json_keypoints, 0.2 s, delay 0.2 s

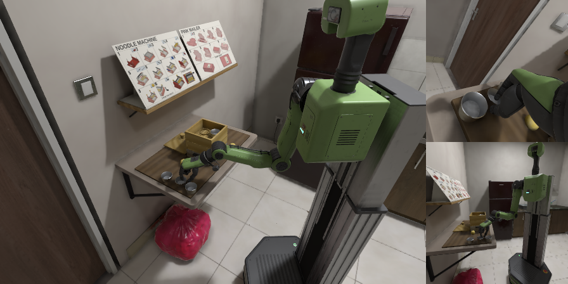R 562 -172 44, 28 -1 -96, 96 -4 28, 6, tips 15 32 125, 15 62 125, 6 44 74, -10 40 66. Base. Camera 447 653 828, -1 -82 -57, -100 2 -1
{"arm": {"points": [528.6, -171.3, 159.6, 549.3, -171.7, 40.7, 574.2, -172.6, 47.8], "thumb": [15.1, 31.8, 124.7], "index": [15.4, 61.6, 125.3], "middle": [5.8, 43.8, 74.1], "ring": [-10.1, 40.1, 65.5]}, "base": [0.0, 0.0, 0.000]}

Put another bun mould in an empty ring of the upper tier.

{"arm": {"points": [528.6, -171.7, 150.5, 550.0, -171.8, 31.8, 573.5, -172.7, 38.5], "thumb": [15.1, 34.7, 124.7], "index": [15.7, 59.7, 125.3], "middle": [6.2, 43.7, 73.8], "ring": [-10.1, 40.1, 65.6]}}
